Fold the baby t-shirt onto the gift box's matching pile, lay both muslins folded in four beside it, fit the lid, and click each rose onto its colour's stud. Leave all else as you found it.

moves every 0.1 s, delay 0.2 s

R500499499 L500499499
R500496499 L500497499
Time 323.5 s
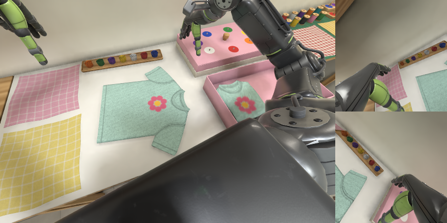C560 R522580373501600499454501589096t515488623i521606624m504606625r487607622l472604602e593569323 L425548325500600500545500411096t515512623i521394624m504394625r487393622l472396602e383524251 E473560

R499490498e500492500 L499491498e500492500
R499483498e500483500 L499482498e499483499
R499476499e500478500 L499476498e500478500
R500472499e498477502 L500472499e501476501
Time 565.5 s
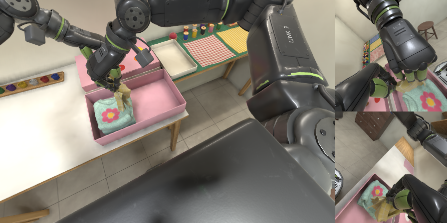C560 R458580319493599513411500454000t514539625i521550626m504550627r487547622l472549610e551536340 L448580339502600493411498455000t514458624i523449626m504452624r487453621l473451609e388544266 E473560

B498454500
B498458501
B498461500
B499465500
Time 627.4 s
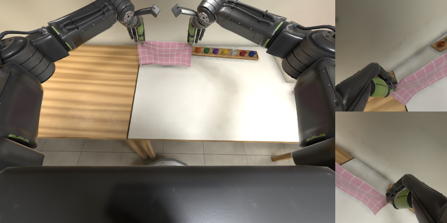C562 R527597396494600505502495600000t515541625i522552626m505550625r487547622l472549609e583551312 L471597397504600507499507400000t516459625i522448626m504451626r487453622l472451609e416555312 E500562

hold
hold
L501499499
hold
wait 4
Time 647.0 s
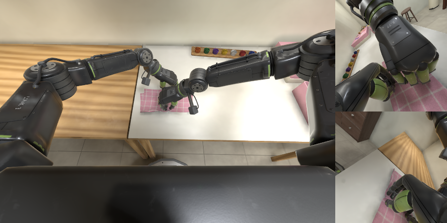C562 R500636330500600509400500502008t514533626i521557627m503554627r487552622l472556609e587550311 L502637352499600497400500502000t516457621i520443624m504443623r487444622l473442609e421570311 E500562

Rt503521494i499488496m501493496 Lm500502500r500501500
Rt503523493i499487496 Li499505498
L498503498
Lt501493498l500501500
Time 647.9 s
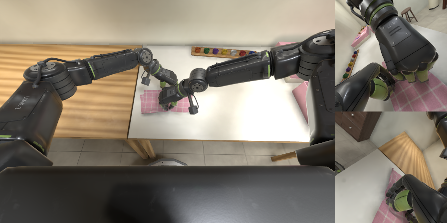C562 R500636330500600509400500502000t513537625i521552626m503552626r487547622l473549609e587550312 L502637352499600497400499502000t516456621i521443624m504444624r487446622l472444609e421570311 E500562

L499503499t501492497m500503499r500501500l500501500
R501500499 L498501498
R502497499 L499498498i500507498
R501493499 L499493499t501491497
R500490499 L499489499r500501500l500501500
R500488498 L500487498
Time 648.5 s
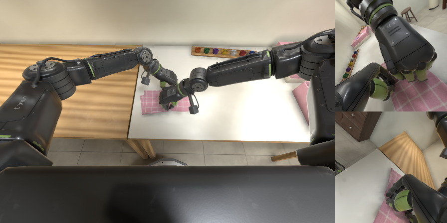C562 R500635329501600508400501502000t513537625i521552626m503552626r487547622l473549609e587549311 L502636352499600497400499502000t516456621i521444625m504446624r487447622l472445609e421570311 E500562

R500488498 L500487498i499506498m500502500r500501500l500501500
R500488499 L500487499t501494498r500501500l500501500
R500488499 L500487499
R500488499 L500487499t501493498m500503499r500501500l500501500
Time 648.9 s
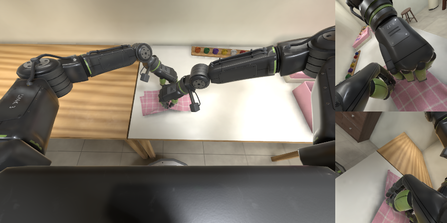C562 R500631329501600509400500502000t513537625i521552626m503552626r487547622l473549609e588547310 L501631352499600497400499502000t515453621i521445625m504446624r487448622l472446609e420567311 E500562

R500489499 L500488499i500508497
R500491499 L500490499r500501500l500501500
R500493499 L500493499499500500500t502493497i499508497r500501500
L499496499m501503499l500501500
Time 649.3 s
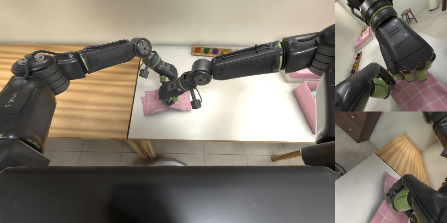C562 R500626329501600509400500501000t513537625i521552626m503552626r487547622l473549609e589544310 L501626352499600497400499502000t515453621i521445625m504446624r487449622l472447609e419565312 E500562

hold
hold
L500499499
hold
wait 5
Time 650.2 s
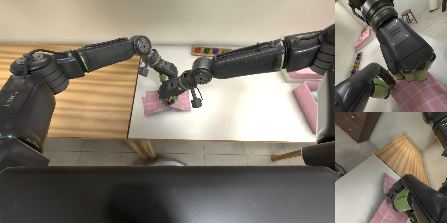C562 R500625329501600508400500501000t513537625i521552626m503552626r487547622l473549609e589544310 L501625352499600496400499502000t515453621i521445625m504447625r487450622l472448609e419564312 E500562

hold
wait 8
Lm500502499
Lt501505504i500504501m499503501r500503500l500503500
Lt501518503i500491500m500491500r500487500l500493501
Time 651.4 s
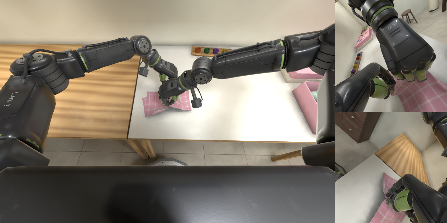C562 R500625329501600508400500501000t513537625i521552626m503552626r487547622l473549609e589544310 L501625352499600496400499502000t514453621i521446625m505447624r487450622l472448609e419564312 E500562

Lt501521502i500490499m500483501r500481500l500480500
Li500486499m500485500r500482501
Li500492500r500492500l501489499
hold
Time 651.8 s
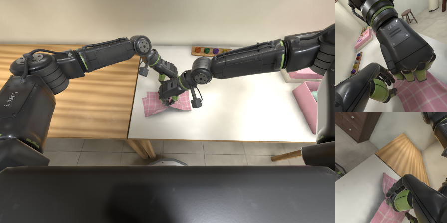C562 R500625329501600508400500501000t513537625i521552626m503552626r487547622l473549609e589544310 L501625352499600496400499502018t515470624i521438625m504435625r487436622l472436610e419564312 E500562

Li500499500
hold
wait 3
L498499498t500501500i500499500m500499500r500499500l500499500
L495499497500500499500t500503500i500497500m500497500r500496500l500496500
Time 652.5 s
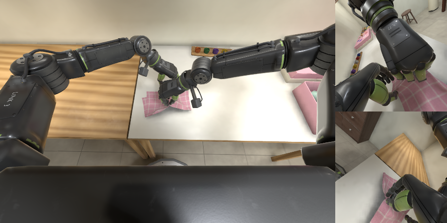C562 R500625329501600508400500501000t513537625i521552626m503552626r487547622l473549609e589544310 L501625352499600496400499502028t515475624i521432625m504432625r487431622l473429609e419564312 E500562

L493500497i500497500
L494500496499500499500t500503500i500497500m500497500
L496501496
L498503497
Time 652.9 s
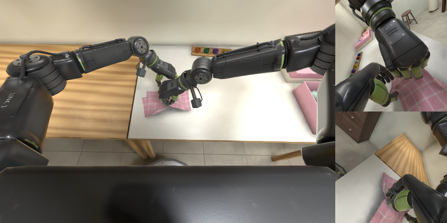C562 R500625329501600508400500501000t513537625i521552626m503552626r487547622l473549609e589544310 L499625351500600496400500502033t515477624i521429625m504429625r487428622l472426609e417565311 E500562

L500506498e501500500
L501507499
L501507500
L501508499
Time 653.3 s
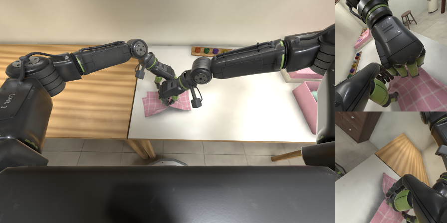C562 R500625329501600508400500501000t513537625i521552626m503552626r487547622l473549609e589544310 L499628350500600495400500502036t515479624i521428625m504427625r487427622l472426609e416565310 E500562

L501507499
L501506499
L500505498
L500503498
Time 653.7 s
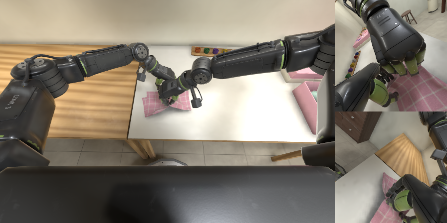C562 R500625329501600508400500501000t513537625i521552626m503552626r487547622l473549609e589544310 L499631350500600495400500502036t515479624i521428625m504427625r487427622l472426609e417567310 E500562

L500501499
hold
hold
hold
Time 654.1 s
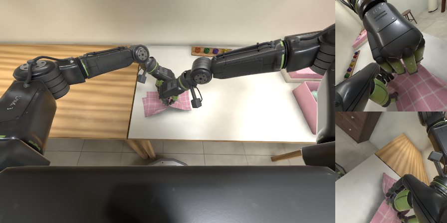C562 R500625329501600508400500501000t513537625i521552626m503552626r487547622l473549609e589544310 L499633350500600495400500502036t515479624i521428625m504427625r487427622l472426609e417568310 E500562

Lt500495500i500505500m500505500r500506500l500505500
hold
Li500505500m500505500r500506500l500505500
Lt500496500i500505500m500505500r500506500l500505500
Li500505500m500505500r500506500l500505500
Lt500497500i500505500m500505500r500506500l500505500
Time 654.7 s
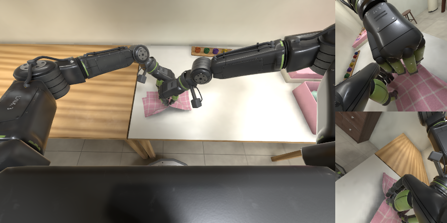C562 R500625329501600508400500501000t513537625i521552626m503552626r487547622l473549609e589544310 L499633350500600495400500502027t515474624i521433625m504432625r487433622l472431609e417568310 E500562

Lt500497500i500505500m500505500r500506500l500505500
Lt500496500i500505500m500505500r500506500l500505500
Lt500496500i500505500m500505500r501506499l500505500
Lt500496500i500505500m500505500r501506499l500505500
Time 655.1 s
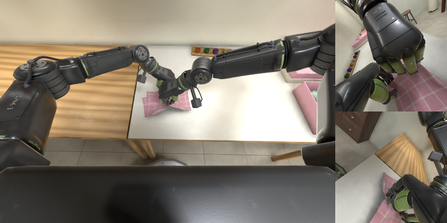C562 R500625329501600508400500501000t513537625i521552626m503552626r487547622l473549609e589544310 L499633350500600495400500502017t515471624i521439625m504439625r487441622l472437609e417568310 E500562

Lt499496500i500505500m500505500r500506500l500505500
Lt499496500i500506500m500505500l500505500
Lt500496500i500506500m500505500r500504500l501505500
Lt500495500i500506499m500505500l501505500
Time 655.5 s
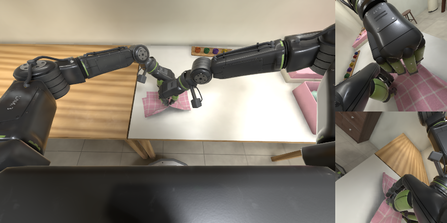C562 R500625329501600508400500501000t513537625i521552626m503552626r487547622l473549609e589544310 L499633350500600495400500502006t515466624i521445626m504445625r488449622l472444609e417568310 E500562

Lt500495500i500505498m500505500l500504500
Lt500494500r500501500l500503500
Lt500493500
Lt501491497i499505498m501503498
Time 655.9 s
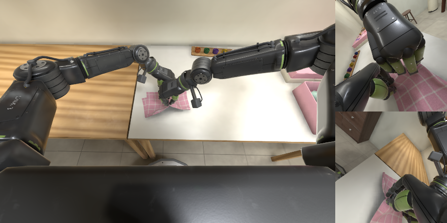C562 R500625329501600508400500501000t513537625i521552626m503552626r487547622l473549609e589544310 L499633350500600495400500502000t515463625i521450626m504451626r488453622l472450609e417568310 E500562

Lt502484494i499509497m501506497
Lt502479491i498513495m501508496
hold
hold
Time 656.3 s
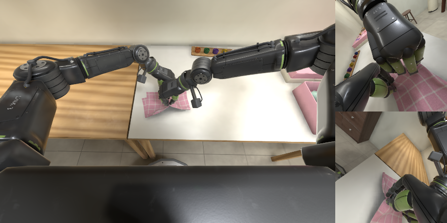C562 R500625329501600508400500501000t513537625i521552626m503552626r487547622l473549609e589544310 L499633350500600495400500502000t515462625i521450626m504451626r488453622l472451609e417568310 E500562

Lt503479492
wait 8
R500497499 L500496499
R500495499501500500500 L501493499
R499492498 L501489499
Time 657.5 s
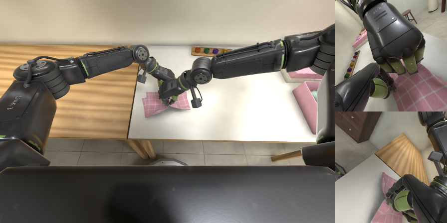C562 R500625329501600508400500501000t513537625i521552626m503552626r487547622l473549609e589544310 L499633350500600495400500502000t514462625i520450626m504452626r488453622l472451609e417568310 E500562

R499491498 L500487499
R499490499e499492500 L500486499
R499491499e499492500 L500486499
R499491499501500500500e501494499 L500486499
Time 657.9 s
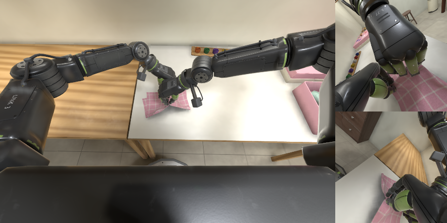C562 R500623329501600509400501501000t513537625i521552626m503552626r487547622l473549609e590542309 L500629350500600495400500502000t514462625i520449626m504452626r488453622l472451609e417566311 E500562

R499491498 L500486499
R499490498 L501486499
R499490499 L501485500
R500491499 L500487499e501491502
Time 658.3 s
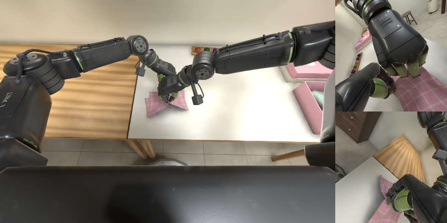C562 R500619329501600510400500501000t513537625i521552626m503552626r487547622l473549609e590539309 L500623350500600495400500502000t514462625i520449626m504452626r488453622l472451609e416563311 E500562

R500491499501500500500 L500487499
R499492499 L500489499500499500500
R499494498 L500492499
L500495499
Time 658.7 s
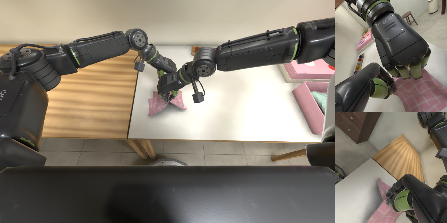C562 R500615329500599511400500501000t513537625i521552626m503552626r487547622l473549609e590537308 L500618350500600495400500502000t514462625i520449626m504452626r488453622l472451609e416560311 E500562

hold
hold
hold
hold
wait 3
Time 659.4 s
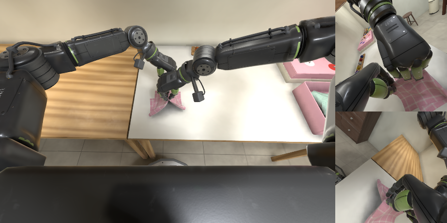C562 R500614329501599511400500501000t513537625i521552626m503552626r487547622l473549609e590536308 L500616350500600495400500501000t514462625i520449626m504452626r488453622l472451609e415559311 E500562

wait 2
R500497499 L500497499
R500494499 L500494500
R500491500 L500490500
R500488500 L500488499
R500485500 L500485499
R499484499 L500483500500501500500
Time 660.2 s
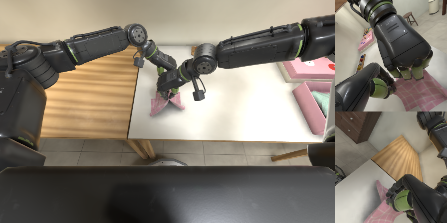C562 R500613329501599511400500501000t513537625i521552626m503552626r487547622l473549609e591535308 L500615350500600495400500501000t514462625i520449626m504452626r488453622l472451609e415559312 E500562

R499483499500501500500 L500482499
R500483499 L500482499
R500482499 L500482499
R500482498 L500482498
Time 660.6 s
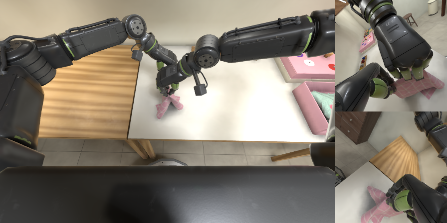C562 R499606329501599511400500502000t513537625i521552626m503552626r487547622l473549609e592533307 L500608350500600495400500502000t514462625i520449626m504452626r488453622l472451609e415556312 E500562

R500482497 L500482497e500490501
R500483497 L500482497e500488501
R500482497e501491497 L500482496
R499481496e501491497 L500481495
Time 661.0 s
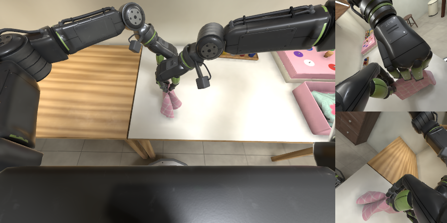C562 R500598328500599511400500502000t513537625i521552626m503552626r487547622l473549609e593530306 L500600350500600495400500502000t514462625i520449626m504452626r488453622l472451609e415552312 E500562

R499481495e502490496 L500481495
R500482494e502492496 L499482495
R500481494e502492496 L499481494
R500482494e503492496 L500481494
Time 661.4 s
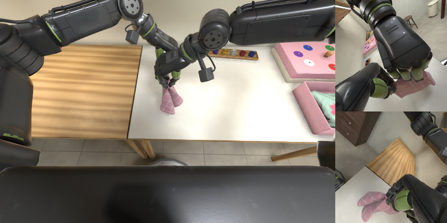C562 R499591327501599511400500502000t513537625i521552626m503552626r487547622l473549609e594525304 L500593349500600495400500502000t514462625i520449626m504452626r488453622l472451609e414547312 E500562

R499483494 L500483494
R499486495 L500485495
R500489496 L500489496
R500492497 L500492497
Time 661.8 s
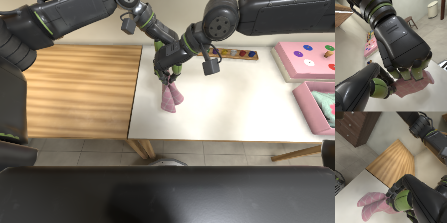C562 R499583325500599511400500502000t513537625i521552626m503552626r487547622l473549609e595522302 L500585347500600495400500502000t514462625i520449626m504452626r488453622l472451609e413543312 E500562

hold
hold
L500499499
hold
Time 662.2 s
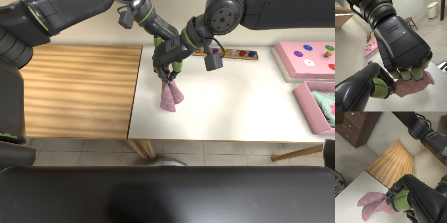C562 R499580324500599511400500502000t513537625i521552626m503552626r487547622l473549609e595521301 L500582346500600495400500502000t514462625i520449626m504452626r488453622l472451609e413542311 E500562

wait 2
R500498499498500501500 L500499498498500500500
R500497499497500501500 L500500498496500500500
R500497500495500500500 L500501499495500500500
R500496500493500500500 L500502499493500500500
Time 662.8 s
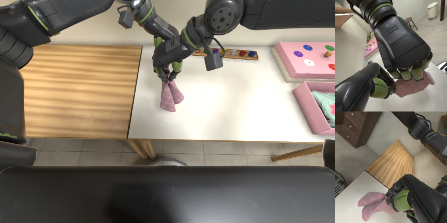C562 R499580324500600510400500502000t513537625i521552626m503552626r487547622l473549609e595521302 L500582346500600494400500502000t514462625i520449626m504452626r488453622l472451609e413542311 E500562

R500496500491500500500 L500502498492500500500
R500495500490500500500 L500503497490500500500
R500495499490500500500 L500503497490500500500
R499495499490500500500 L500502497490500500500
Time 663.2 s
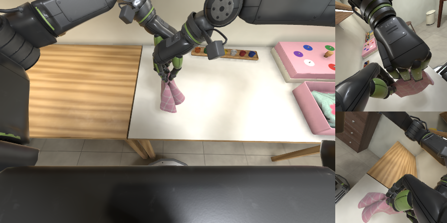C562 R500579324500600500400500501000t513537625i521552626m503552626r487547622l473549609e595524303 L500583345500599484400500502000t514462625i520449626m504452626r488453622l472451609e415544312 E500562

R499496499490501500500 L500502496490499500500
R500496499490501500500e495504504 L500503495490500500500
R500495499490500500500e495504504 L500502495490500500500
R500495498490500500500e494505505 L500502495490500500500
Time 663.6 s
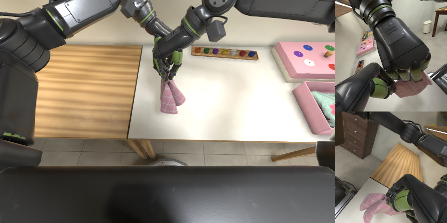C562 R499577323499599486400500501000t513537625i521552626m503552626r487547622l473549609e593527305 L500584344500596471400500502000t514462625i520449626m504452626r488453622l472451609e418547314 E500562

R500496498490500500500 L500502495490500500500
R500496498490500500500 L499502495490500500500
R500496498490500500500 L500501494490500500500
R499495498491500500500 L500501493491500500500
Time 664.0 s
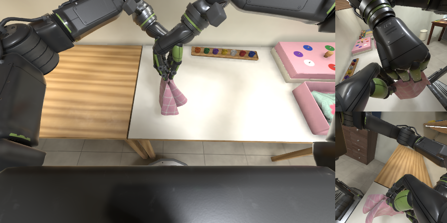C562 R499575322499595470400500502000t513537625i521552626m503552626r487547622l473549609e591529306 L500586341500589455400500502000t514462625i520449626m504452626r488453622l472451609e421550315 E500562

R499496498492500500500 L500501494492500500500
R500496498493500500500 L499501495493500500500
R500497499495500500500 L499500496494500500500
R500498499496500500500 L500500497496500501500
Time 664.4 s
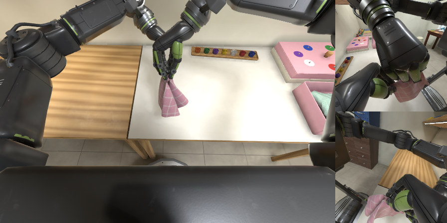C562 R499574321499590457400500501000t513537625i521552626m503552626r487547622l473549609e589531308 L500587339500582443400501502000t514462625i520449626m504452626r488453622l472451609e424552315 E500562

hold
hold
hold
hold
